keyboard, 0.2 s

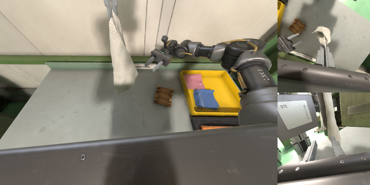R 62 336 370, -65 0 -76, -76 0 65, 40. L -69 99 307, 0 98 -18, -98 -4 -21, 2. Base. Head -5 58. Camera 602, 0 85 53, 100 0 0

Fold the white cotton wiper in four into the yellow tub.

L> x2
